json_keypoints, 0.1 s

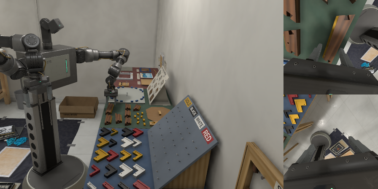R 451 -375 1171, 0 0 -100, 0 -100 0, 110. L 311 368 857, 0 0 -100, -80 -60 0, 56. Base. Camera 1412 -1010 1643, -47 80 -37, 85 52 5
{"right": {"points": [450.9, -374.9, 1290.8, 450.5, -309.9, 1170.8, 450.6, -439.9, 1170.8]}, "left": {"points": [310.6, 367.4, 976.6, 280.7, 345.0, 856.5, 341.4, 390.2, 856.8]}, "base": [0.0, 0.0, 0.000]}

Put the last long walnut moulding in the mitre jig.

{"right": {"points": [450.2, -374.4, 1291.5, 450.0, -309.4, 1171.5, 450.0, -439.4, 1171.6]}, "left": {"points": [309.4, 354.4, 975.3, 276.8, 334.9, 855.3, 341.8, 373.7, 855.3]}}
